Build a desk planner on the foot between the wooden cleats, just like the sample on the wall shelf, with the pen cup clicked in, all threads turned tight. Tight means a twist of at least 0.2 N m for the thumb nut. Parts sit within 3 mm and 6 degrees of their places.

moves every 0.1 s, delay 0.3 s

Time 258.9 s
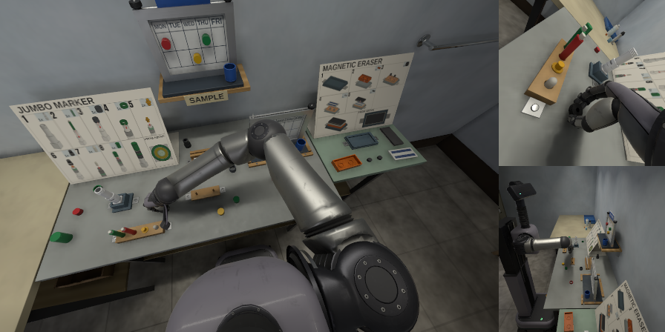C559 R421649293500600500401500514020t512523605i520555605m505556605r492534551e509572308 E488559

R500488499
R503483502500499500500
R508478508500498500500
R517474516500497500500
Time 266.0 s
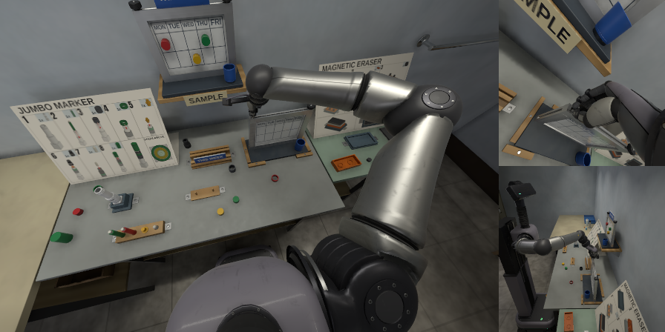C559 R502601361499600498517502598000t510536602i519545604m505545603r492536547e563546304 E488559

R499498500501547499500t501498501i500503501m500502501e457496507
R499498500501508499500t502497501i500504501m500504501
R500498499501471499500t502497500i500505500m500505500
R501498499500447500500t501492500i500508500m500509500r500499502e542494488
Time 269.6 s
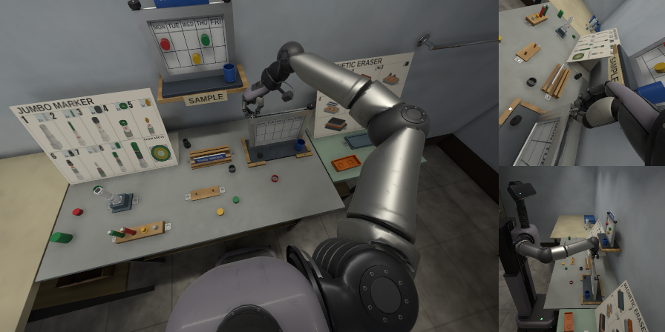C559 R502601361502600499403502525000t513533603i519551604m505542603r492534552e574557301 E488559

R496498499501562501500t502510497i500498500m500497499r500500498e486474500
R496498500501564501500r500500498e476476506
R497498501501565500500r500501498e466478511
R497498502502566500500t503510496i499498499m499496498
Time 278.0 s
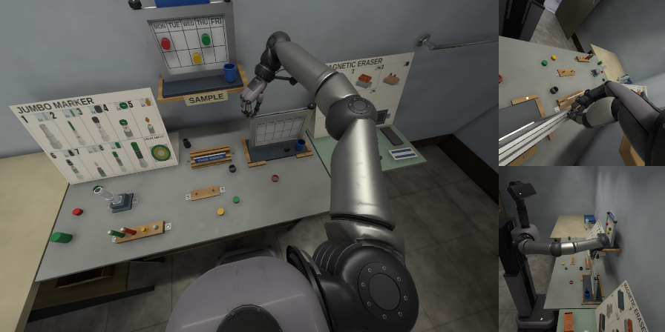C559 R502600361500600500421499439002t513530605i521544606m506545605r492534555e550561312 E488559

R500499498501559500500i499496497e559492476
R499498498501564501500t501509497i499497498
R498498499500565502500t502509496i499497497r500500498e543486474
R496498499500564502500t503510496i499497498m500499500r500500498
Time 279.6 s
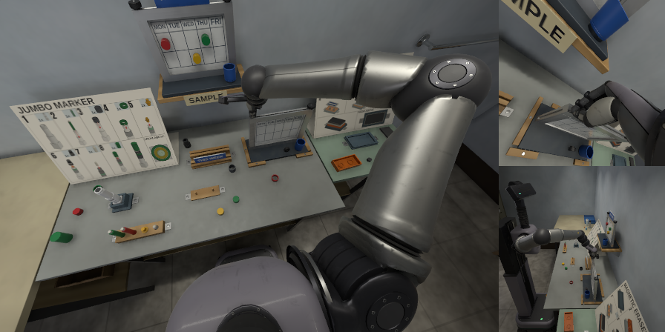C559 R502601361499600499528502596000t511537602i518537603m505541603r492536547e556535301 E488559

R500499501500525499500t503482502i503520503m500517502r500499506
R501500500500484499500t503482502i503522503m500518502r500499505e512498497
R500499498500454499500i500516501r500499504
R500498497500440500500t500495500i499507500m500504500e551497488
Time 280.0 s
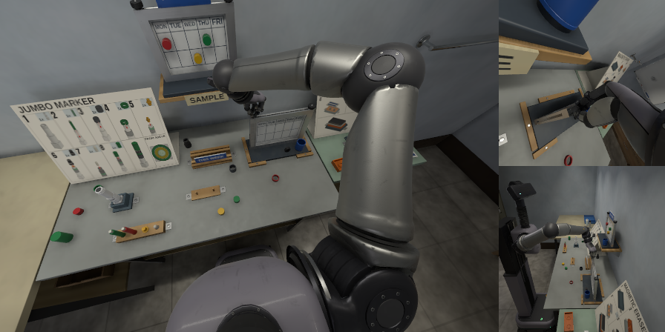C559 R503600361499600500584500554000t512532603i519542604m505548604r492534550e541536305 E488559

R499498497500436500500
R499499498500435500500
R499499499501435500500e553517488
R499499499501435500500
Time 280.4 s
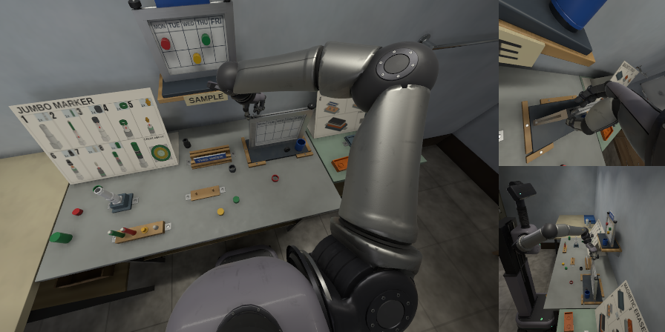C559 R502601361500600500550501587031t513518604i520561605m505561605r492533555e555535301 E488559

R500499499501436500500
R500499500501438500500e531530496
R500498501501440501500
R499499501501441501500
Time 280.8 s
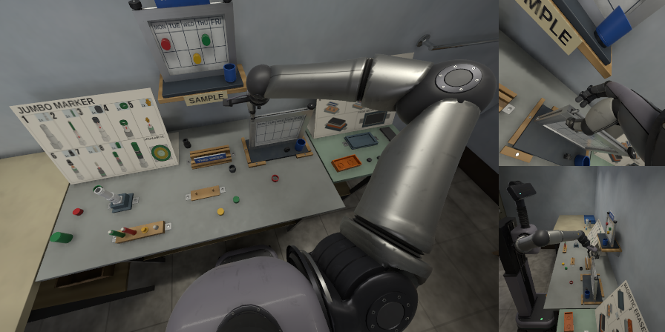C559 R502601361500600499477501597031t513518604i520561605m505561605r492533555e570541297 E488559

R500499501501440501500
R499499500501437501500
R499499500500435501500e475528523
R498499499500434501500i500499500
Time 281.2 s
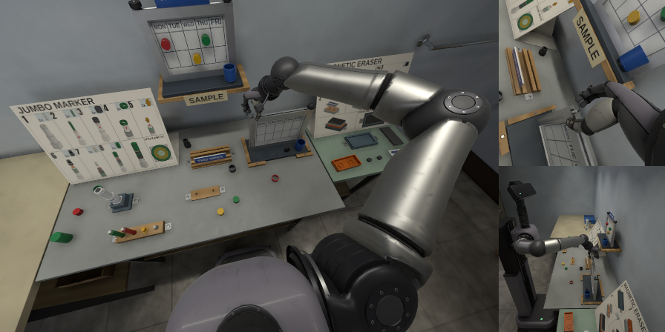C559 R502601361501600499421501561031t513518604i520561605m505561605r492533555e575551299 E488559

R498499499500434501500t500504500i500495500m500495500
R498499498500434501500
R498499498500447501500i500495500m500495500
R498499497500467501500t500503500i500495500m500495500
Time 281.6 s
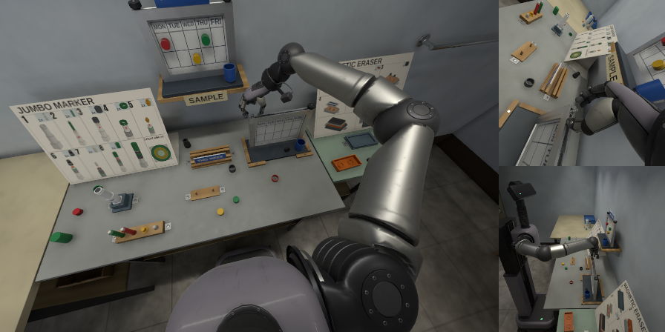C559 R502601361501600499400501502031t513518604i520561605m505561605r492533555e569557305 E488559

Rt500503500i500495500m500495500
Ri500495500m500495500
Rt500503500i500494500m500495500
R499499499t500503500i500494500m500495500
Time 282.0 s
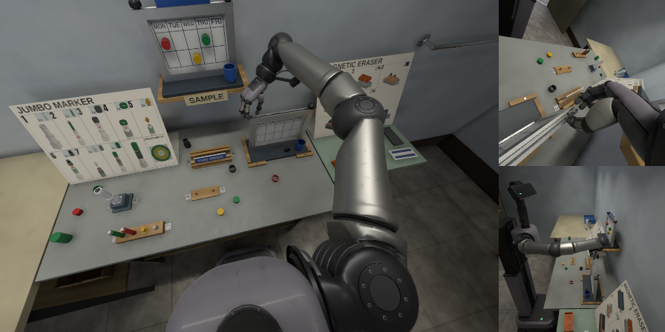C559 R502601361500600500419499441020t513522604i520554606m505554605r492533555e551560311 E488559

Rt500504501i500494500m500495500
Ri500494500m500495500
Rt500505500i500495500m500495500
R499499499t500506500m500496500
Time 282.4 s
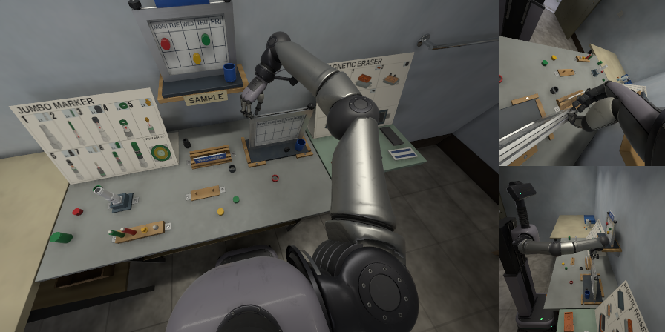C559 R502601361500600500420499439011t513525604i520548606m505549605r492533555e551560312 E488559

R499499499500506500500t500507500
R499499499500525500500t500504500e530500492
R499499499500544500500t500505498i499496499m500498499
R500499499501558500500t500510496i498494498m500496498r500501498
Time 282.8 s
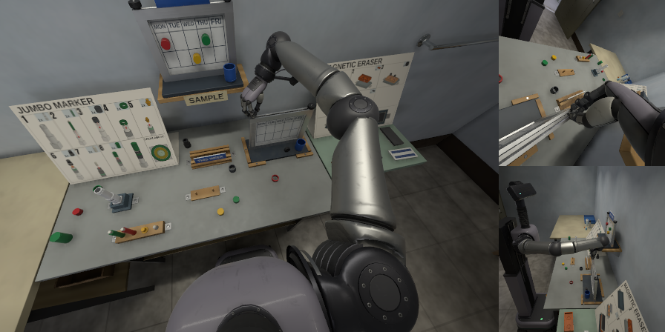C559 R502600361500600500420500440000t513530605i520542606m505543606r492533555e551560312 E488559

R499498498501563500500t501514494i498492497m500494497r500500497
R498498498500565501500t502514494i498492497m499495497e544483473
R497498498500565502500r500500498
R495497498501564503500t502513495i498495498m499496498r500500498
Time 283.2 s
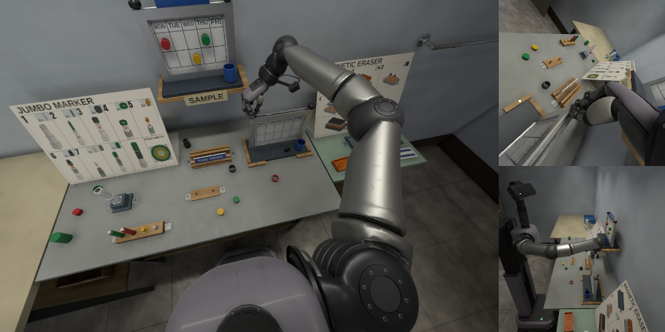C559 R502601361502600500401502484000t512533604i520541605m505540604r492534554e567557305 E488559

R494497498501562502500m500496498r500500498e496445479
R494498499501561502500r500500498e468423478
R496498500501562501500r500500498e438410475
R498497500501564501500r500500498e421420475
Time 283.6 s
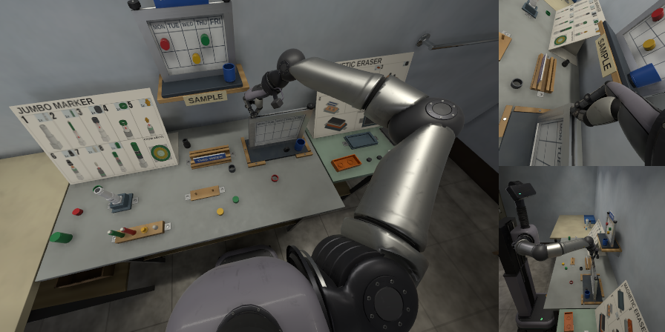C559 R502601361502600499412502548000t511536603i519536603m504538603r492534552e574552299 E488559

R499497501501566500500r500501498
R499497501501566499500
R499497502502566499500e429485494
R499497502502566499500r500501499
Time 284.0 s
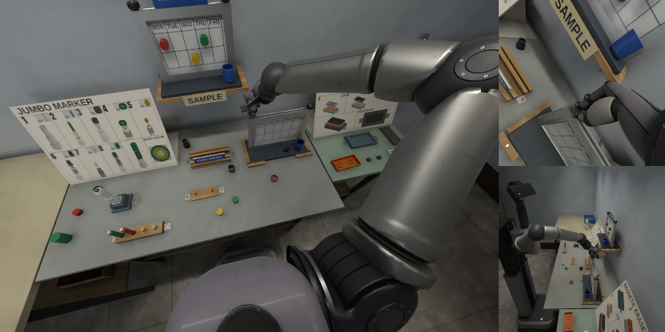C559 R501601360500600498473502596000t510535604i518536603m504539604r492534549e552522291 E488559

R499498502501566499500i499496498
R499498501501567499500t503506497i501503501m501501499r500500501e448518513
R498498501500560499500t502493500i502515503m501513501r500499504
R499499501500524499500t501484501i501522502m501521502r500497506
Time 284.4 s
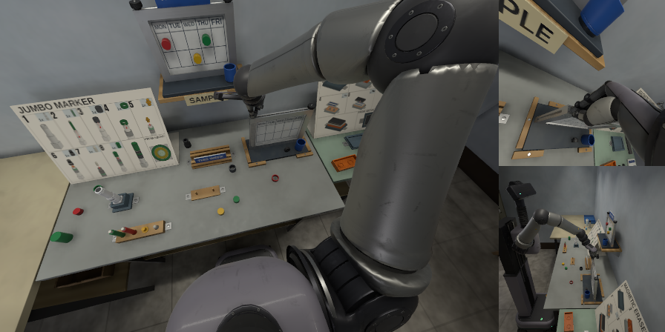C559 R502601361499600499546501589000t511535604i519536603m504539604r492535547e532518290 E488559

R499499500500484499500t501483501i500522501m500518501r500498506
R500499498500453499500m500513500r500500505e530484489
R499498497500440499500t500495500m500505500
R499499497500436499500r500501501e553489492
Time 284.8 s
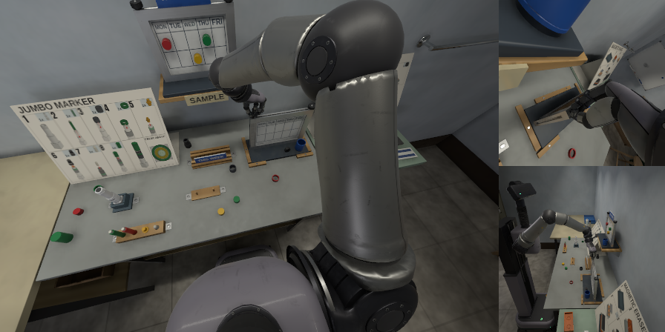C559 R503601361499600500584501555015t513525604i520552606m506554605r492533552e524522292 E488559

R498499498500435500500
R498500498500435500500
R499499498500435501500m500499500e573524508
R499499499501437501500e577543514
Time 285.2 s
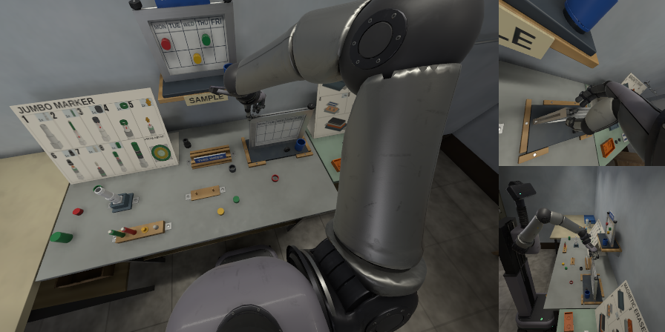C559 R503601362500600500541500591032t513517604i520561605m505562605r492534556e534518290 E488559

R500499500501440501500
R501499502501443501500
R502499501501444500500
R501499501501442500500
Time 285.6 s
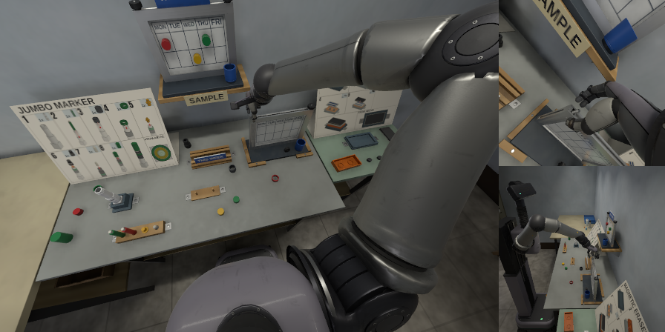C559 R502601361500600499468501595031t513517604i520561605m505561605r492534556e557524291 E488559

R501499500500439501500
R500499500500436501500
R499500499500434501500
R498500499500434501500t500505500i500495500m500495500
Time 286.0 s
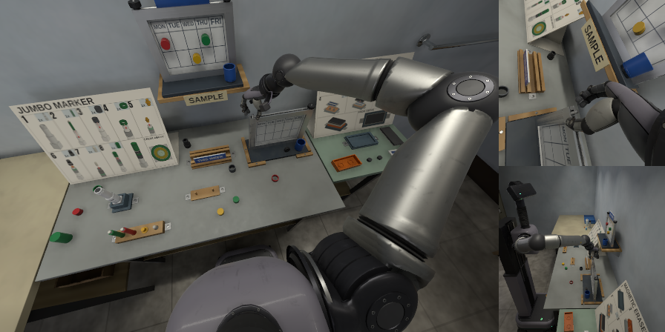C559 R502601361502600500413502549031t513517604i520561605m505561605r492534556e572546299 E488559

R498500498500434501500
R498499498500443502500t500505500i500495500m500495500
R498499497500463501500t500504500i500495500m500495500
Rt500504500i500495500m500495500
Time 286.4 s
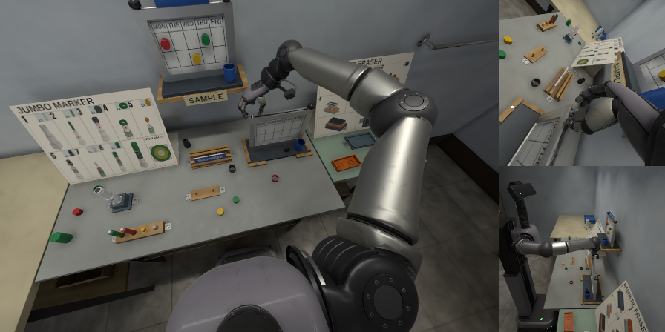C559 R502601361501600500403501477027t513520605i520559605m505558605r492534556e560555308 E488559

R500499498500494500500t500504500i500495500m500495500
Rt500504500i500495500m500495500
Rt500504500i500495500m500495500
R499499499t500505500i500495500m500495500
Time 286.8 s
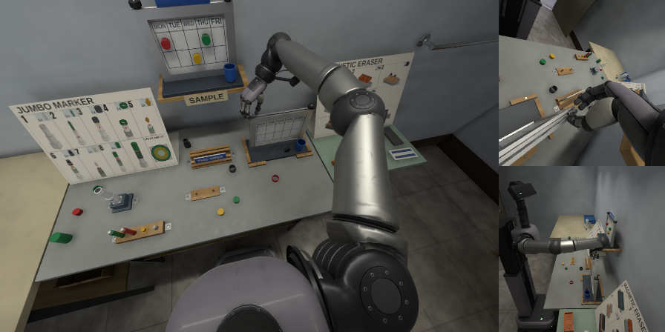C559 R502601361499600500420500440015t513525605i520553605m505552605r492534556e550557311 E488559

Rt500505500i500494500m500494500
Rt500505500i500494500m500495500
Rt500503499i500499499m500499499
Rt500504498i499499499m500500499r500500499
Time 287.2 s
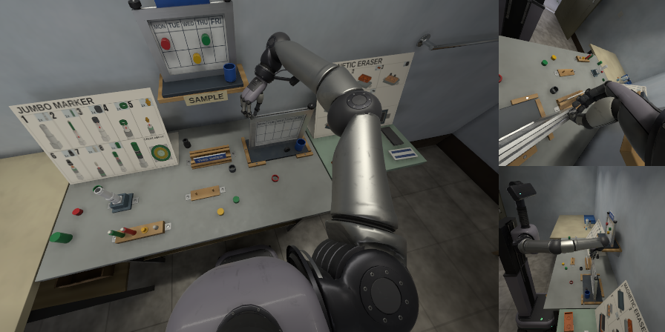C559 R502601361499600500421499439005t513529605i520547606m505546606r492534556e550557311 E488559

Rt500499499i500507500m500505500
Rt500490500i501514501m500514501
Rt500484500i500516500m500518500r500500501
Ri500515500m500516500r500500501
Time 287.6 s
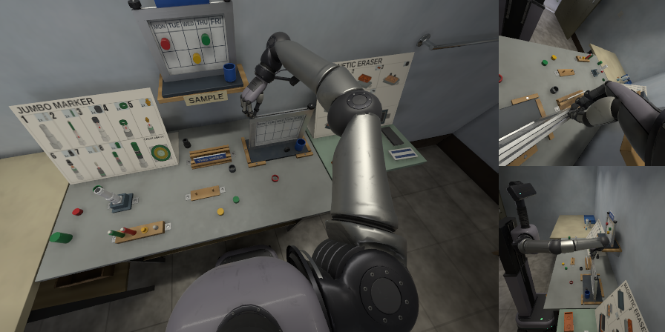C559 R502601361499600500421499439000t513531604i519544605m505544605r492534555e550557311 E488559

Rt500491500
hold
hold
hold
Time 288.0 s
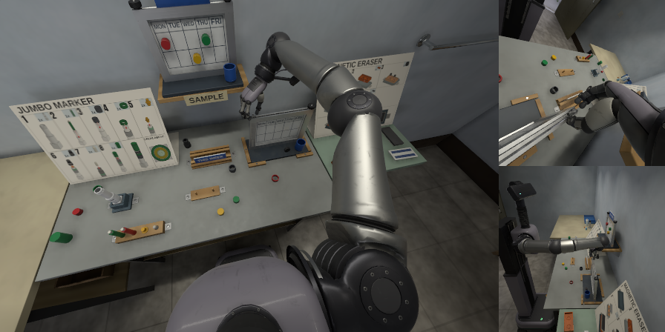C559 R502601361499600500421499439030t513518604i520560605m506560605r492534555e550557311 E488559

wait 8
Rt500506500i500494500m500495500
hold
Rt500506500i500494500m500495500
Rt500505500i500494500m500495500
Rt500504500i500494500m500495500
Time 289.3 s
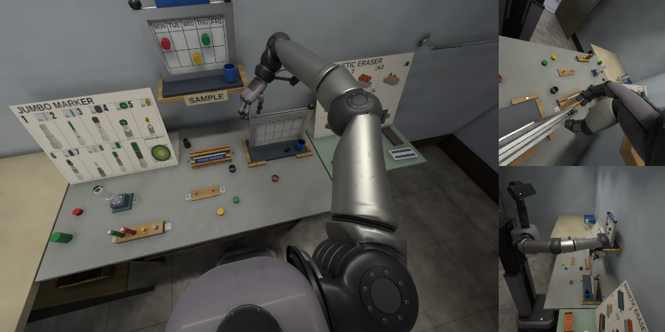C559 R502601361499600500421499439036t513515605i520563606m506564605r492534556e550557311 E488559

Rt500504500i500494500m500495500
Rt500504500i500494500m500495500
Rt500504500i500494500m500495500
Rt500505500i500493500m500495500
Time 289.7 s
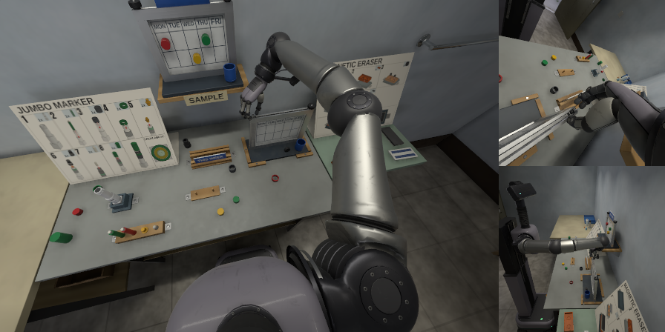C559 R502601361499600500421499439020t513522605i520554606m506556605r492534556e550557311 E488559

Rt500505500i500493500m500494500
Rt500505500i500494499m500494500
Rt500505500m500494500
Rt500505500m500495500
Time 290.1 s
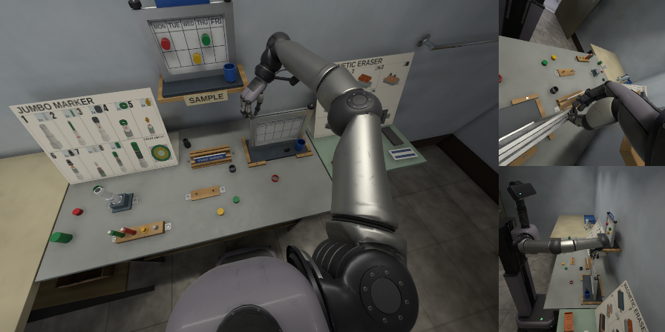C559 R502601361499600500421499439008t513527605i520547606m506550606r492534556e550557311 E488559

Rt500504498i499497499m500499498
Rt501508497i499495499m499498498r500500498
hold
Ri499497499r500500497
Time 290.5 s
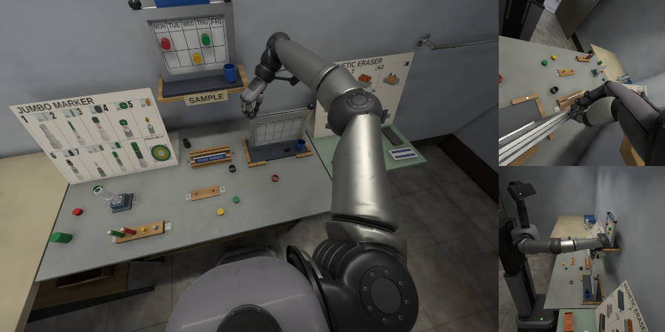C559 R502601361499600500420499439000t513531605i520542605m506544606r492534556e550557311 E488559

Rt501508497i499497499m500499499
Rt501510497i498497499m500498499r500500498
Rt501511496i498496498r500500498
Rt501512495i498496498m500497499r500500498
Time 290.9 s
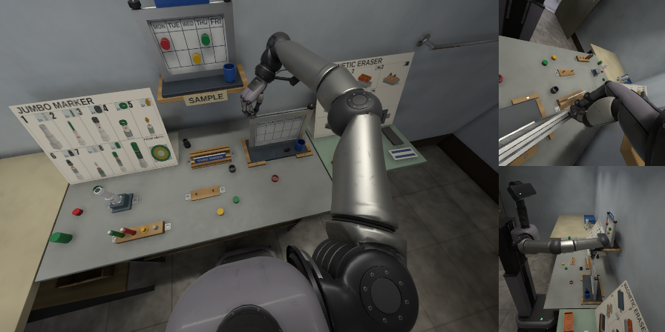C559 R502601361500600500420499439000t513533604i520539605m505542604r492534552e550557311 E488559

Rt501514494i499495497m500497498r500500498
R497498498500503500500i499496498r500500498e504503500
R497498498500521499500m500498499r500500498
R497498498500541499500r500501498
R497498498501556500500
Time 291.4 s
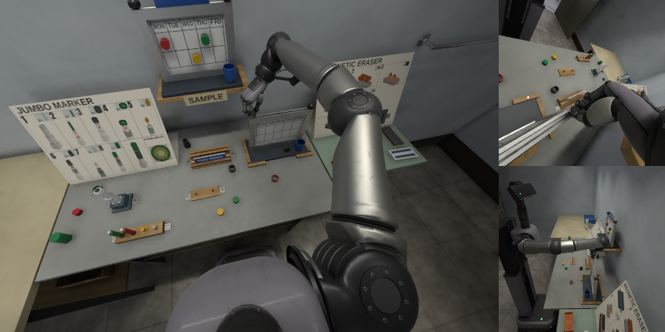C559 R502601361500600500420500440000t512534603i519537603m505539602r492534550e550557311 E488559

R497498498501563501500
R496498498501565502500r500501499e545479472
R496498498500565502500
R495498499500563502500t503511496
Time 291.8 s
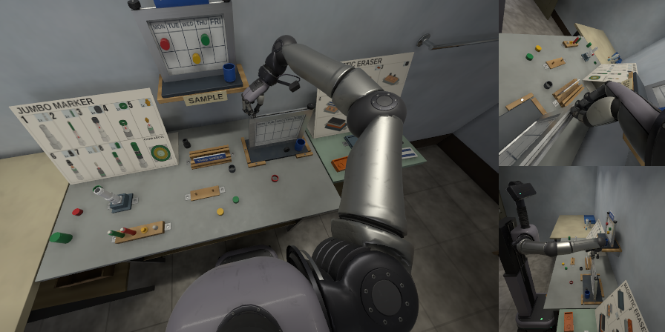C559 R502601362502600500402502480000t511535603i518537603m505539603r492535548e565553305 E488559

R494498499501561502500r500501500
R494498499501560502500e465430475
R495498499501560502500e438422473
R497498500501561501500
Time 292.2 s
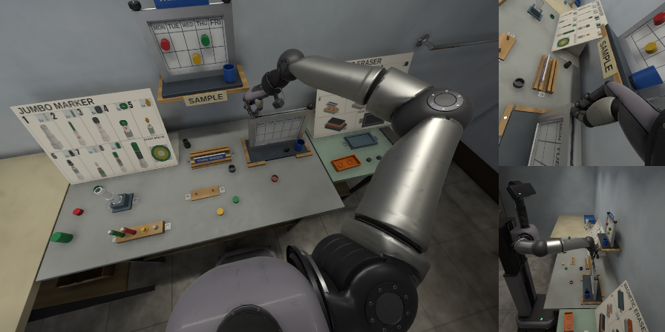C559 R502602361502600499410502544000t511535603i518534602m505541603r492536547e572547299 E488559

R498497500501563500500
R498497501501565500500
R498497501502566500500e416485484
R498497502502566500500
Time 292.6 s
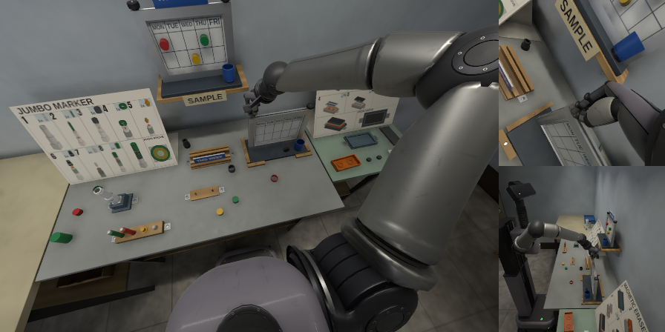C559 R501601361500600498466502594000t508535603i517534602m505541603r492536547e548519289 E488559

R498498502502566499500
R498498502501566499500t504507497i501503502m500498499e450521509
R498499501501566499500t504496500i503514504m500507500r500498503
R498499501500540499500t503485501i504524504m500516501r500499504
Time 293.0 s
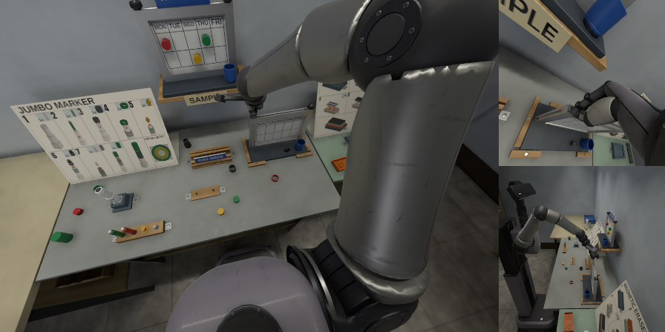C559 R503601361499600499530502595000t509536603i517533602m505542604r492536547e529515286 E488559

R499500501500500499500t503482502i503526503m500517501r500497506
R501500500500464500500i502522500m500515501r500499506e521484491
R501498498500444500500i500511499m500506500
R499498496500437500500i499504500
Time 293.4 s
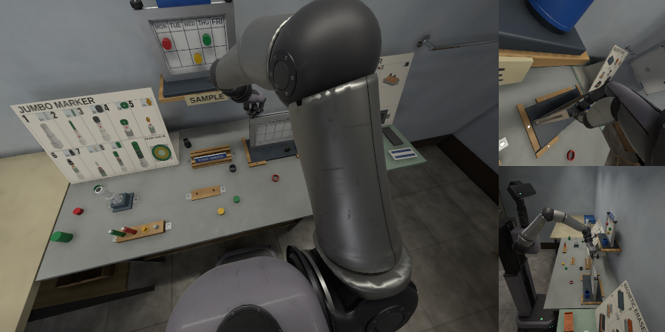C559 R503601361500600500585500553009t512528603i520546606m505553605r492535550e515522288 E488559

R498499497500435500500i499500500e556486496
R498499498500434500500
R499500498500434501500
R499499499501436501500
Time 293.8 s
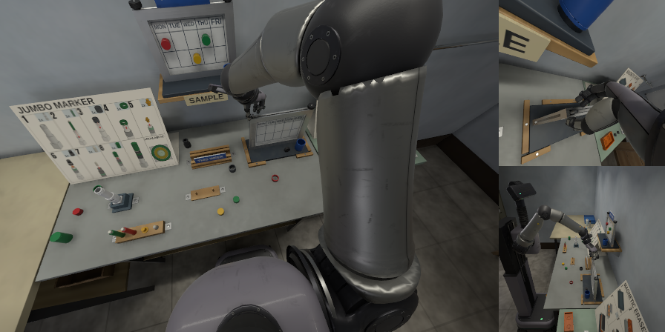C559 R503601362500600499540500592032t513518605i520562605m505562605r492534555e527515285 E488559

R499499500501439501500e596554525
R500499501501442501500
R503499502501443501500
R504498502501442500500
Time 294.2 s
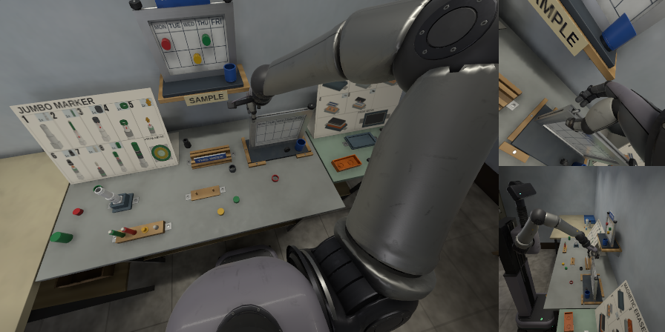C559 R501601361500600499466501594032t513517605i520561605m505562605r492534556e555522291 E488559

R503498500500439500500
R501499499500436501500
R500499499500434501500
R499500499500434502500t500506500i500496500m500495500
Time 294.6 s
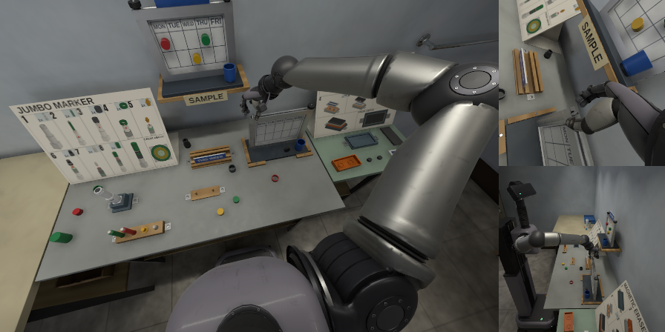C559 R502601361501600500416501554032t513517605i520561605m505562605r492534556e571544298 E488559

R499499499500434501500
R498499498500439501500t500506500i500496500m500495500
R498499498500457501500t500505500i500496500m500495500
Rt500504500i500496500m500495500
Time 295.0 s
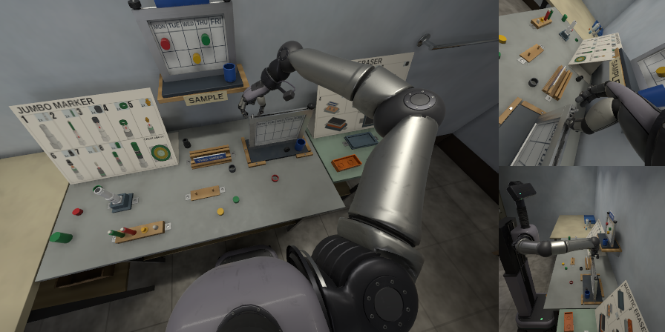C559 R502601361501600500402501483027t513520605i520559605m505559605r492534556e561554307 E488559

R500499498500491500500t500505500i500496500m500495500
R500499498t500505500i500495500m500495500
Rt500505500i500495500m500495500
Rt500505500i500495500m500495500
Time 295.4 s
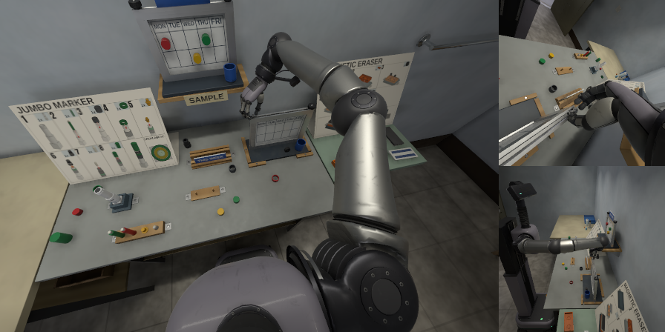C559 R502601361499600500420499440015t513526605i520554605m505553605r492534556e551557311 E488559

Rt500505500i500495500m500495500
Rt500500499i500495500m500495500
Rt500500499i500495500m500495500
R498499498500502500500t500505498i500499499m500499499
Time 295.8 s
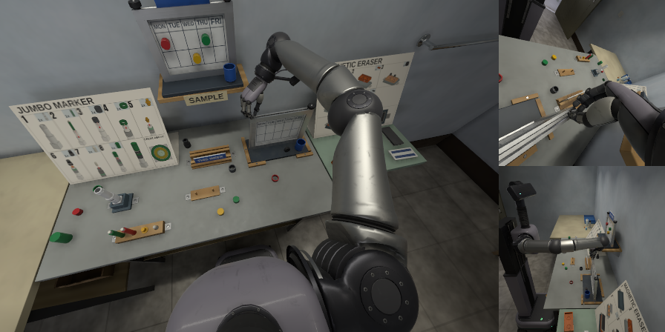C559 R502601361499600500421500439005t513531605i520548605m505547605r492534556e550557311 E488559

R499499499500519499500t501511497i499498498m500498498r500500499e523499494
R500499499500539499500t501517495i499496498m499497497r500500497
R499498499500555500500t502518494i499495498m499495497
R498497497500562501500t501514495i499496498m500498498
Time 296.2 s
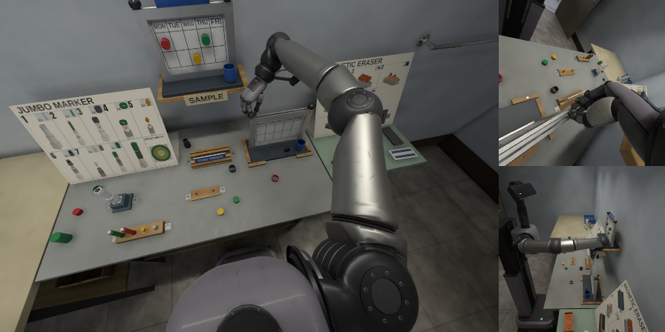C559 R502601361500600500420500441000t513531604i520544605m505543605r492534556e552557311 E488559

R497498497501565501500t502513495i499495498m500498500r500500498
R496498498501565502500t502514494m500498499r500500498
R496498498501563502500r500500498e515462474
R495498498501561502500r500500498e494449476
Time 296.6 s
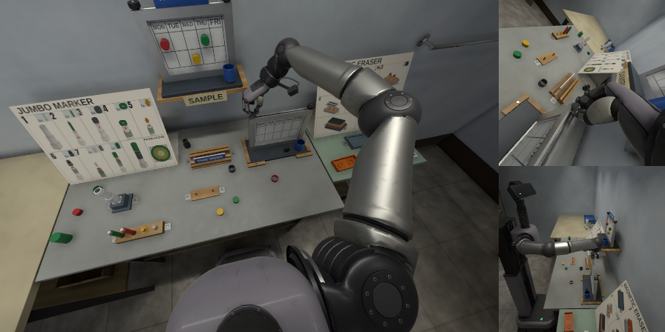C559 R502601361502600500400502497000t512536604i520544604m505540602r492534553e567551303 E488559

R494498499501560502500r500500498e465432475
R495498500501560501500i499497499r500500498e436423473
R496497500501561501500r500501498e410427470
R497497501501563500500e400444470
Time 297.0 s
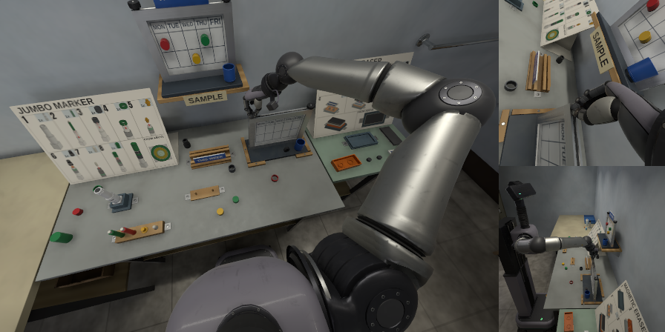C559 R502601361501600499423502564000t511536604i519541604m505540603r492534550e568535295 E488559

R498496502502564500500
R498496503502565499500r500501499
R498496503502566499500e427502491
R499497503502566499500e441513501
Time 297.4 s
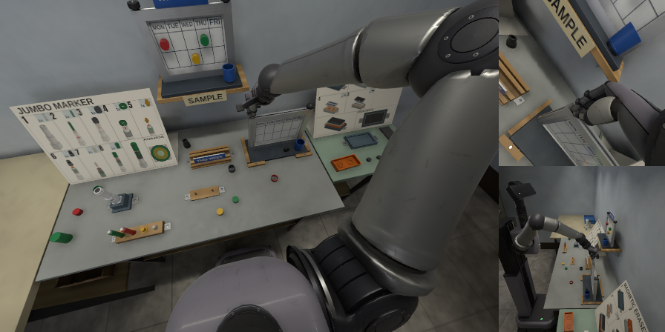C559 R502602360500600498482502598000t510537603i519539603m505541603r492535548e539515286 E488559

R499498503501566499500t503510496i500501500m500498499
R499498503501566499500t502498499i502510502m500506501r500499503
R499498502500543499500t502485501i502516502m501514501r500498507
R500498501500503499500t502481501i501516502m501518502r500499506
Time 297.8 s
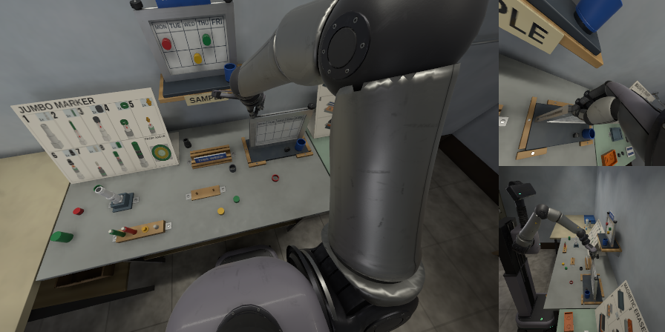C559 R503601361499600499554501584000t511537603i519539603m505542604r492536547e519517285 E488559

R500499500500467499500t501483501i500515501m500516501r500499505e518485491
R500498498500446499500t500491501m500508501r500500503
R499498497500437499500t500497500i500505500
R499499498500435500500e554485496
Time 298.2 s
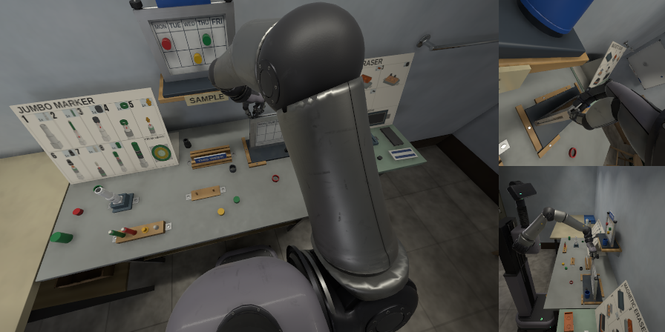C559 R503601361499600500584501555015t513526604i520552605m505554605r492534553e513521287 E488559

R498500498500434500500
R498500498500435501500m500499500
R498500498501436501500
R499499500501438501500e604553528
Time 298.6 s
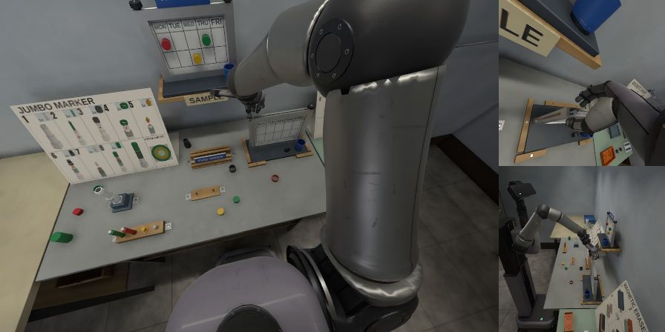C559 R503601361500600499524501597032t513517604i520561605m505562606r492534556e530514285 E488559

R501499501501439501500
R504498502501441500500
R505498502501441500500
R503498501500439501500
